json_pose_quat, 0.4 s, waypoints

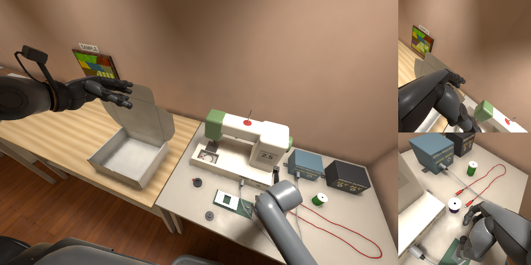R 411 -192 61, 24 45 -86, -2 -88 -47, 13, tips 17 26 108, 26 66 109, 6 44 75, -13 40 67. L 454 289 476, 40 -79 -47, -84 -52 15, 96, tips 17 13 122, 29 -106 123, 6 -107 125, -18 -107 121. Base. Camera 129 16 722, 67 14 -73, 21 -98 0
{"right": {"position": [0.411, -0.192, 0.061], "rotation": [0.240, -0.963, 0.039, -0.116], "gripper": 0.013, "thumb": [0.017, 0.026, 0.108], "index": [0.026, 0.066, 0.109], "middle": [0.006, 0.044, 0.075], "ring": [-0.013, 0.040, 0.067]}, "left": {"position": [0.454, 0.289, 0.476], "rotation": [0.304, 0.767, -0.386, 0.413], "gripper": 0.096, "thumb": [0.017, 0.013, 0.122], "index": [0.029, -0.106, 0.123], "middle": [0.006, -0.107, 0.125], "ring": [-0.018, -0.107, 0.121]}, "base": [0.000, 0.000, 0.000]}

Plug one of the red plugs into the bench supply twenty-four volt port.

{"right": {"position": [0.403, -0.249, 0.052], "rotation": [0.169, -0.961, -0.181, -0.122], "gripper": 0.012, "middle": [0.006, 0.044, 0.074]}, "left": {"position": [0.454, 0.289, 0.475], "rotation": [0.305, 0.767, -0.385, 0.412]}}
